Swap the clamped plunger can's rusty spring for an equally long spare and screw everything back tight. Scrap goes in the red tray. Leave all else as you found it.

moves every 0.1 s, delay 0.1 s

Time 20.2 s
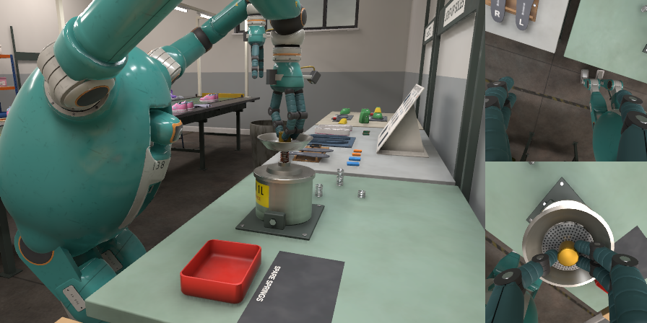C513 R523526451500600500546500411021t500481646i512519647m488520647e486450388 L512496560501600500489500401126t500575645i512426647m488426647e462467608

Rt500523488i500483492m500482493
Rt500530483i500476489m500476490
Rm500477490
R500500500500491500500m500477490
R500499499500475500500t500523488i500481492m500481492
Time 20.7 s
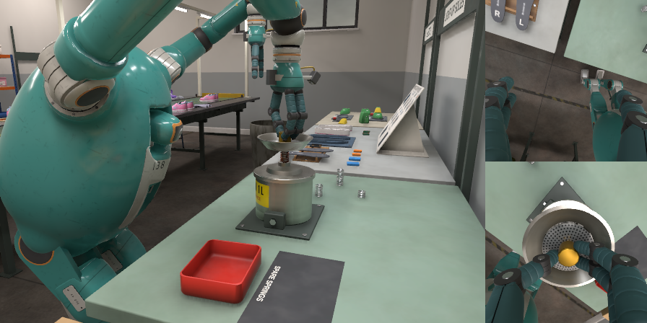C513 R523527451500600499547500412016t500484644i512517646m488518646e486450388 L512496560501600500489500401126t500575645i512426647m488426647e462467608

R500499499501461500500t500520491i500483494m500484494
R500500499501452500500e503510493
R500500499500448500500t500522490i500482493m500483493
R500499499500446500500t500525487i500480492m500480492
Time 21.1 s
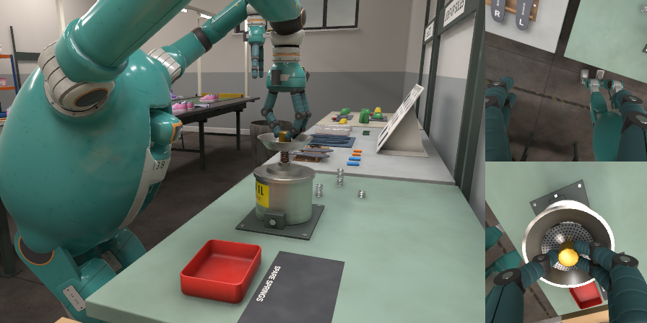C513 R523527450500600500589500455017t500483645i512517646m488518646e488455386 L512496560501600500489500401126t500575645i512426647m488426647e463467608

R501500499501446500500t500528485i500478490m500478491e503510494
R501500499501445500500t500523489i500482493m500482493
R501499499500445500500t500524488
R501500499500446500500t500526486i500479491m500480492e504510497
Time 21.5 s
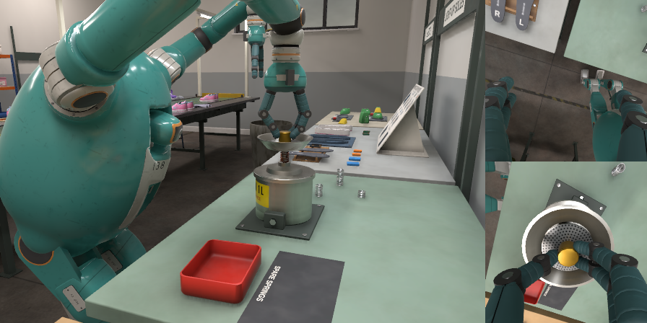C513 R523527450500600500590500544017t500483645i512517646m488517646e489460383 L512496560501600500489500401126t500575645i512426647m488426647e462467608

R501500499500446501500t500524488i500482492m500482493
R502499500500446501500t500526486i500479491m500480492
R502500500500445500500t500525487i500480492e503508498
R501500500501445500500t500522489i500483493m500484493
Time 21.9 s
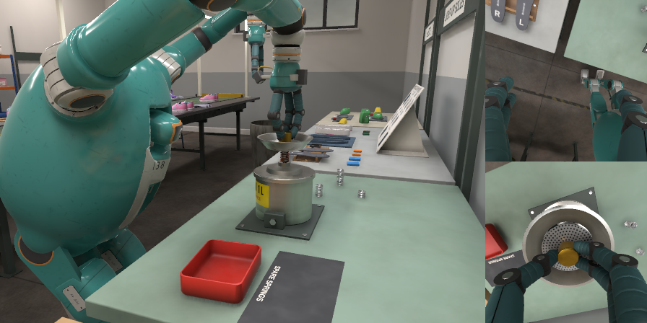C513 R523527450500600499530501595017t500483645i512517646m488517646e491464382 L512496560501600500489500401126t500575645i512426647m488426647e462467608

R501499500500446500500t500525488i500480492m500481493
R501500500500446500500t500524488i500481492m500482493e503508499
R501500501500446500500t500521490i500484493m500484494
R501500501500446501500t500522489i500483493m500483493
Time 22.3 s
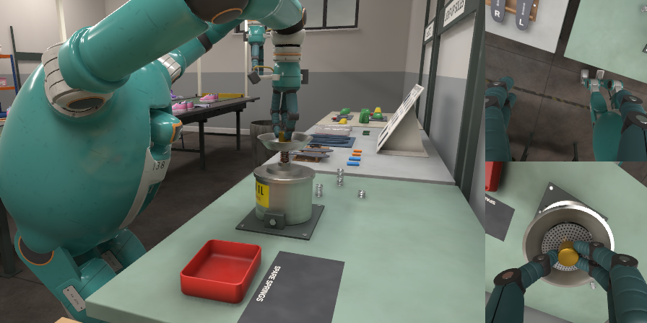C513 R524527450500600500461500592017t500483645i512517646m488517646e492468381 L512496560501600500489500401126t500575645i512426647m488426647e463467608

R501500501500445501500t500521490m500484494e503507500
R501500501500445500500
R500500501500446500500
R500500501500446500500e503508500
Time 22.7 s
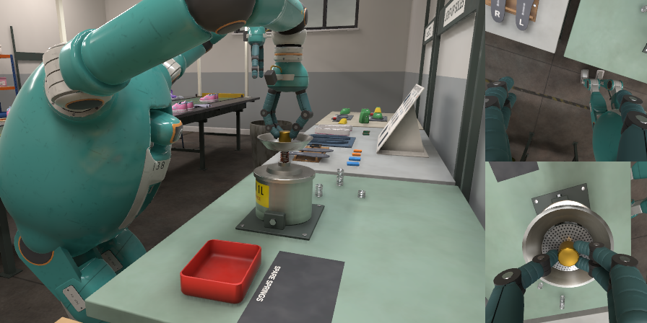C513 R524526450500600500406500534017t500483645i512517646m488517646e494472381 L512496560501600500489500401126t500575645i512426647m488426647e463467608

R500500501500446500500
R500500501500445501500
R500499500500449501500e502506500
R499500500500456500500
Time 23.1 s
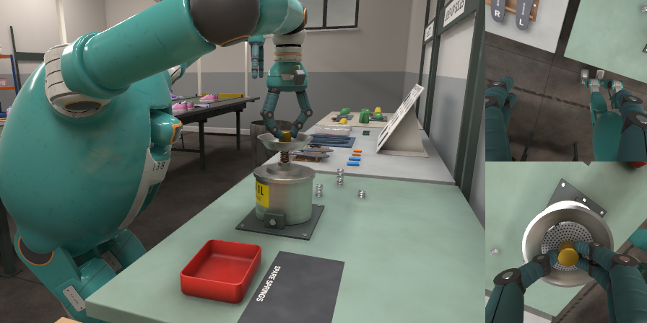C513 R524526451499600500415499448017t500483645i512517646m488518646e495475381 L512496560501600500489500401126t500575645i512426647m488426647e463467608

R499500500500470500500t500522489m500483493
R500500499500486500500t500525487i500480491m500481492
Rt500522489i500483493m500483493
Rt500525487i500480491m500481492
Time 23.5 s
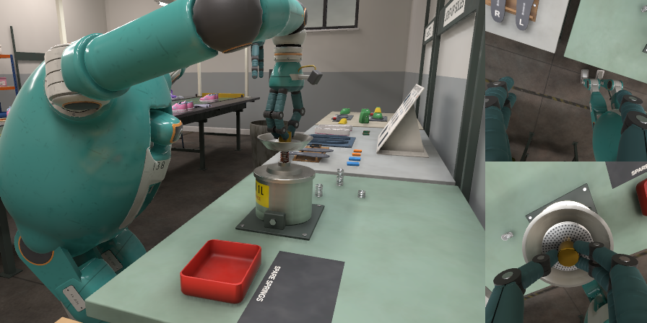C513 R524526451500600500433500426017t500483645i512517646m488517646e495477381 L512496560501600500489500401126t500575645i512426647m488426647e463467608

Rt500527485i500478490m500479491
Rt500515494i500489496m500489496
Rt500499500i500500501m500500501
R500500499500504500500t500498500i500502500m500501500
R500500499500509500500t500498500i500503500m500503500
R500500499500520500500t500497500i500504500m500504500
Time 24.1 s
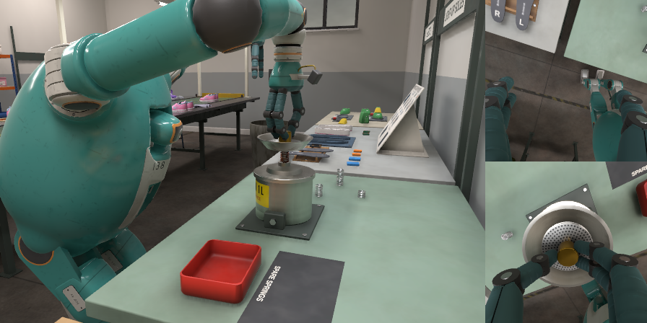C513 R524526451500600500430500429021t500481645i512518647m488519647e495476381 L512496560501600500489500401126t500575645i512426647m488426647e463467608

R500500499500534500500i500503500m500503500e498492501
R500500500500546500500
R500499500500553500500t500498500
R501500499500556500500i500501500e497491500
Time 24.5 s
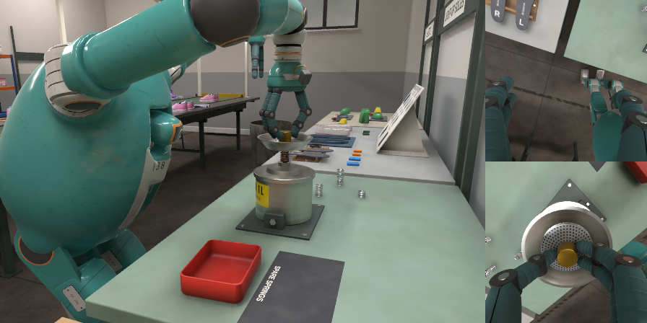C513 R524526450500600500403500476026t500478645i512522646m488522647e494474381 L512496560501600500489500401126t500575645i512426647m488426647e463467608

R500500499499557499500m500501500
R499500499499557499500t500499500i500501500
R499500499500557500500e496491500
R500500500500557500500
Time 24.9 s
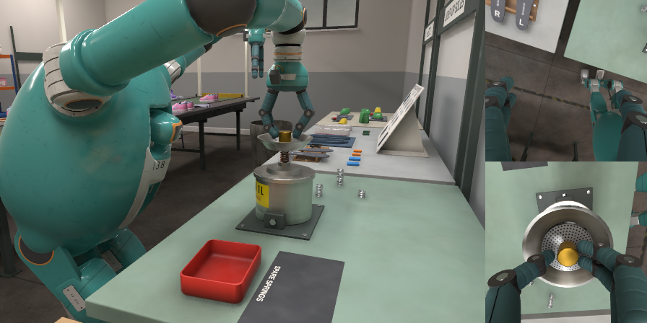C513 R524526450500600499418500558029t500477645i512522647m488523647e493470381 L512496560501600500489500401126t500575645i512426647m488426647e462467608

R500500500500557500500
R499500500500557500500e496490501
R499500500500557500500
R499500500500557500500e496489502
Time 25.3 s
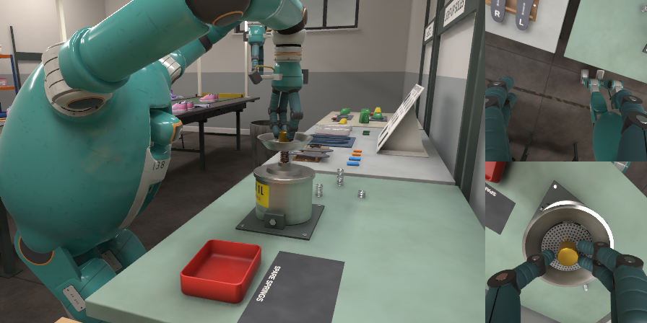C513 R524526450500600500490500599029t500476645i512523647m488523647e491466382 L512496560501600500489500401126t500575645i512426647m488426647e463467608

R499500500500557500500
R499499500499557500500
R499500501499557500500e496489503
R500500501500557499500
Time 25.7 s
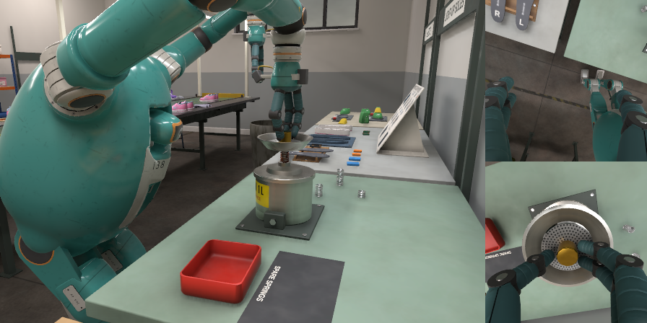C513 R523526450499600500569501573029t500476645i512523647m488523647e490461383 L512496560501600500489500401126t500575645i512426647m488426647e462467608

R500500501500557499500e495488504
R500500501500557500500
R500500501500557500500e496489505
R500499501500557500500
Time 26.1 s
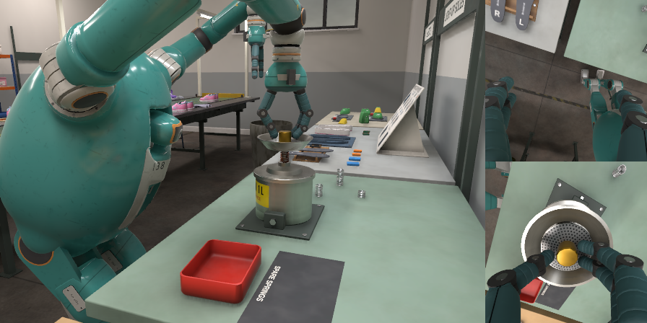C513 R523526450500600500600500496029t500476645i512523647m488523647e488456385 L512496560501600500489500401126t500575645i512426647m488426647e463467608

R500500500499557500500e495487506
R500500501500555500500
R500500501500549500500
R500500500500535500500e496491505
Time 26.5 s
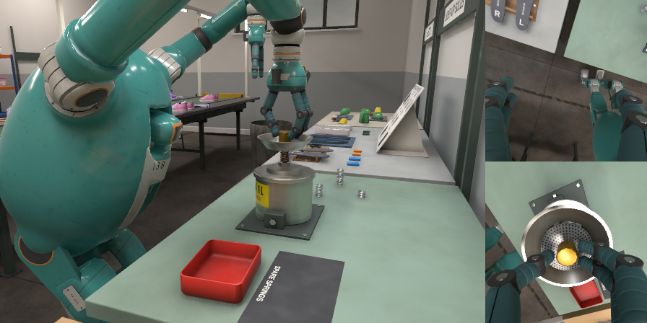C513 R523526451500600500558500418029t500476645i512523647m488523647e486452387 L512496560501600500489500401126t500575645i512426647m488426647e462467608

R501500500500517500500
hold
R500500500
hold
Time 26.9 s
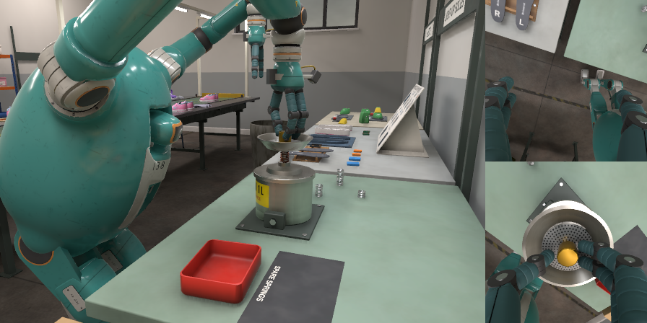C513 R524526451500600500545500411029t500476645i512523647m488523647e486450388 L512496560501600500489500401126t500575645i512426647m488426647e463467608

Rt500508500i500492500m500492500
Rt500503499i500498499m500497499
Rt500513496i500490497m500490497
Rt500502500i500498500m500498500
Rt500513495i500490497m500489497
Rt500523489i500482493m500481493
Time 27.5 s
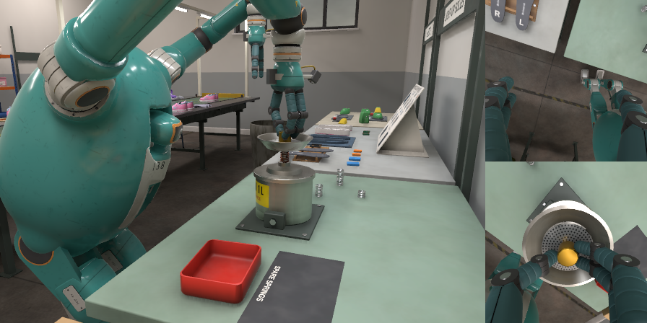C513 R524526451500600500545500411017t500483644i512517646m488517646e486450388 L512496560501600500489500401126t500575645i512426647m488426647e463467608

Rt500529484i500477490m500476489
Rt500528485m500477490
R500500500500491500500t500528485
R500500500500475500500
R500500499500461500500
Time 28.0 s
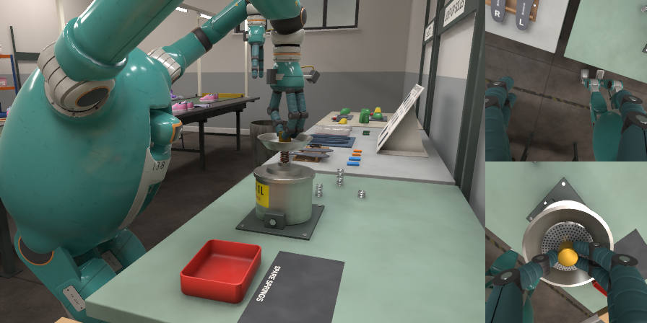C513 R523526451500600500566500425016t500483644i512516645m488517646e486452387 L512496560501600500489500401126t500575645i512426647m488426647e463467608

R500500499500452500500e503509494
R500500499500447500500
R500500499501445500500
R500500499501446501500e504511494
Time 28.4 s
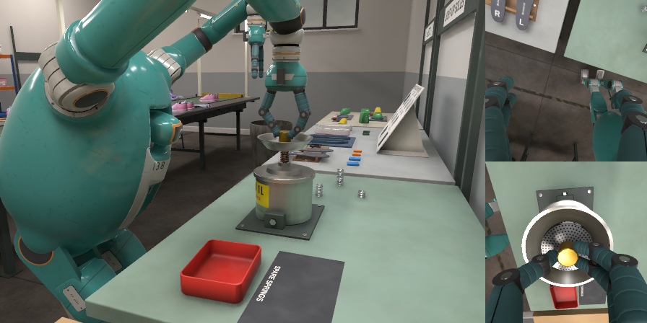C513 R523526450500600500600500494016t500483644i512516645m488517646e488457385 L512496560501600500489500401126t500575645i512426647m488426647e463467608

R501500499500446500500
R501500499500445500500
R501500499500445500500e503509497
R501500499500446501500
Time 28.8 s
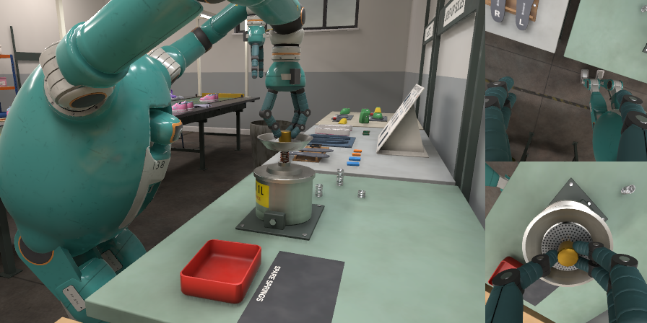C513 R523526450500600500573500568016t500483644i512516645m488517646e490461383 L512496560501600500489500401126t500575645i512426647m488426647e462467608

R501499499500446501500
R502500499500445500500e503509497
R502500500501445500500
R502500500500446500500
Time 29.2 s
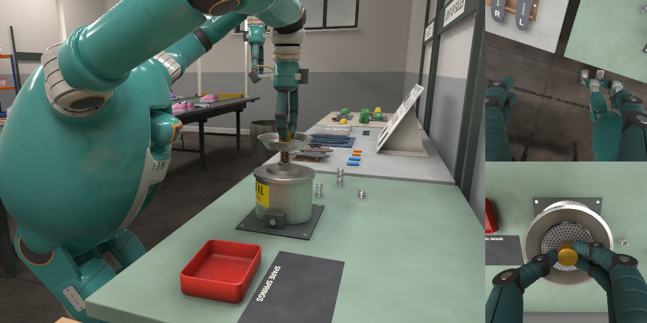C513 R524526450500600500500500600016t500483644i512516645m488517646e491465382 L512496560501600500489500401126t500575645i512426647m488426647e463467608

R502500500500446500500e504509500
R501500500500446500500
R501500500500446500500e503507500
R501500501500445500500
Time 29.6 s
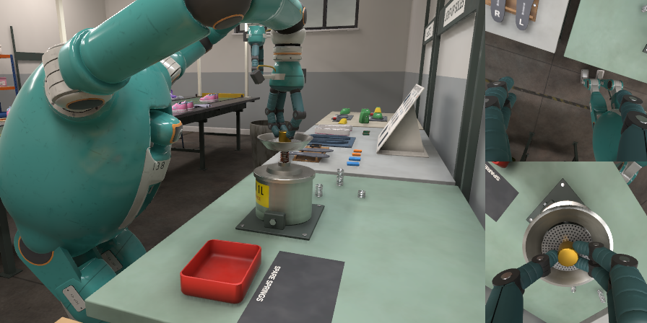C513 R524526450500600500435500576016t500483644i512516645m488517646e493469381 L512496560501600500489500401126t500575645i512426647m488426647e463467608

R501500501500445501500
R501500501500446501500e503507500
R501500501500446500500
R500499501500445500500
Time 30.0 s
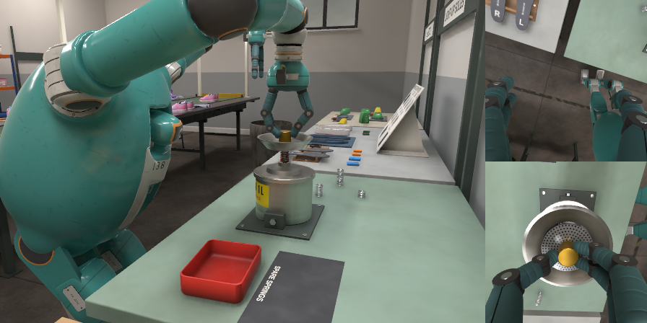C513 R524526450500600500400500505016t500483644i512516646m488517646e494473381 L512496560501600500489500401126t500575645i512426647m488426647e463467608

R500500501500445500500e502507499
R500500500500449500500
R500499500500456500500
R500500500500470500500
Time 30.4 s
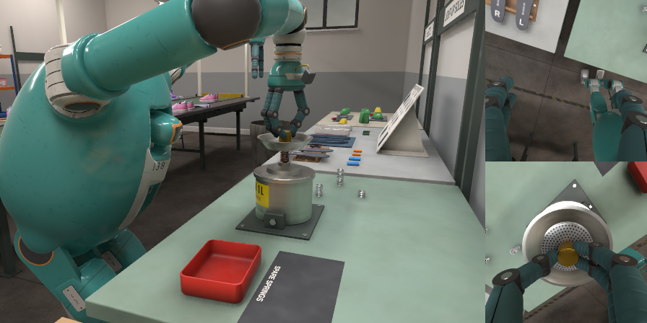C513 R524526451500600499428499431016t500483644i512516646m488517646e495476381 L512496560501600500489500401126t500575645i512426647m488426647e463468608

R500500500500486500500
hold
hold
Rt500521490i500484494m500483493
R500500499500501500500t500507497i500494498m500494498
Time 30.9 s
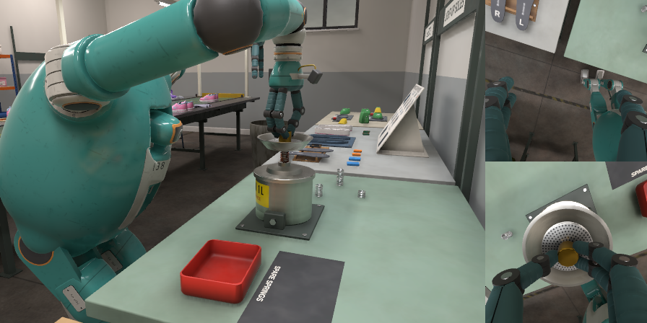C513 R524526451500600499432499426016t500483644i512516646m488517646e496477382 L512496560501600500489500401126t500575645i512426647m488426647e463468608

R500500499500506500500t500499500i500501500m500501500e498497498
R500500499500513500500t500498500i500502500m500502500
R500500500500527500500t500498500i500503500m500503500
R500500500500540500500e498493500
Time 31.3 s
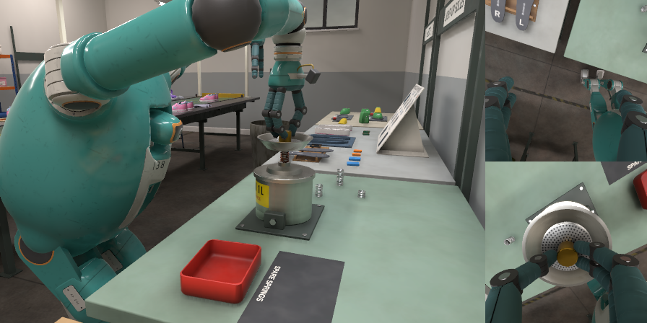C513 R524526450500600500413499450023t500480644i512519646m488520646e495476381 L512496560501600500489500401126t500575645i512426647m488426647e462467608

R500500500500549500500t500499500i500502500
R500500499500555499500
R500500499500557499500t500499500i500502500m500501500e497490499
R500500499500557500500t500498500m500502500
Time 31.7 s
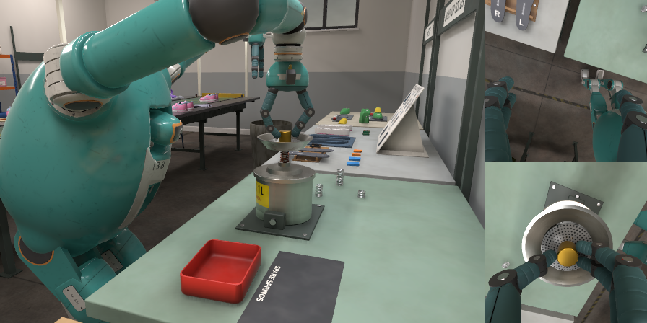C513 R524526450500600500402500518025t500479644i512520646m488521646e494472381 L512496560501600500489500401126t500575645i512426647m488426647e463467608

R500500500500557500500t500498501i500502501e496489501
R500500499500557500500t500498501
R499499500500557500500
R499500500500557500500e497492501
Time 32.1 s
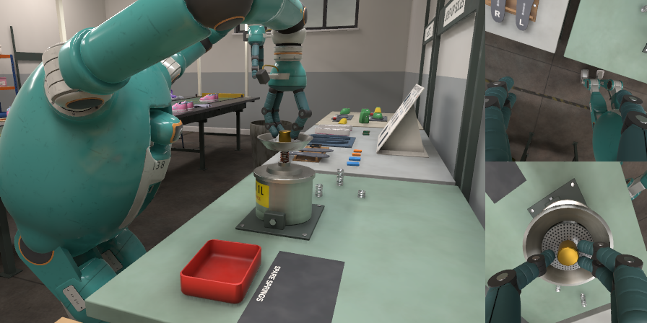C513 R524526450500600500450500586029t500477645i512523647m488522646e492469381 L512496560501600500489500401126t500575645i512426647m488426647e462467608

R499500500499557500500t500499500
R499500500499557500500e496489502
R499500500500558500500
R499500500500558500500e495488502
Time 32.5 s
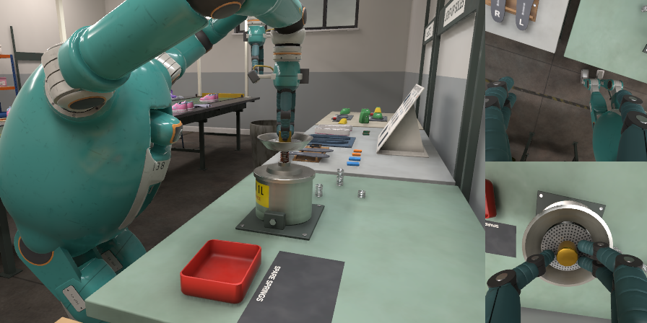C513 R524526450500600499532501595030t500476645i512523647m488523646e491464382 L512496560501600500489500401126t500575645i512426647m488426647e463468608

R499500500500557500500
R500500501500557499500
R500501501500557500500e496489504
R499500501500557500500
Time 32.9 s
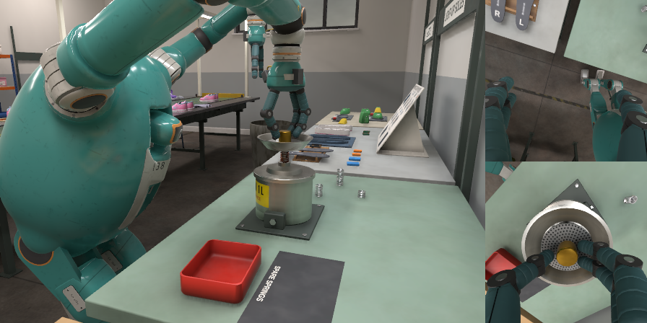C513 R523526450500600500593500537030t500476645i512523647m488523646e489459383 L512496560501600500489500401126t500575645i512426647m488426647e463468608

R500499501499557500500
R500500501499557500500e496488506
R500500501500557500500
R500500501500556500500
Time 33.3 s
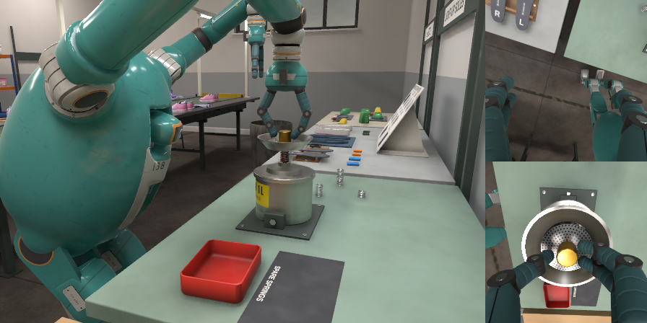C513 R523526450500600500589500454030t500476645i512523647m488523646e487454386 L512496560501600500489500401126t500575645i512426647m488426647e463467608

R501500501500551500500e495488506
R501500500499544499500
R500500500500527500500
R500500500500509500500
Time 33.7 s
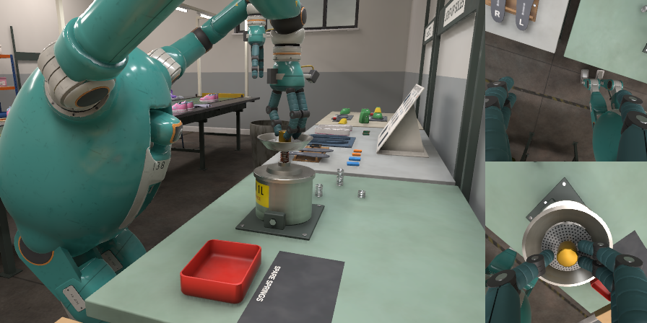C513 R523526451500600500545500411030t500476645i512523647m488523646e486451388 L512496560501600500489500401126t500575645i512426647m488426647e463467608

hold
R500500500
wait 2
R500501500
hold
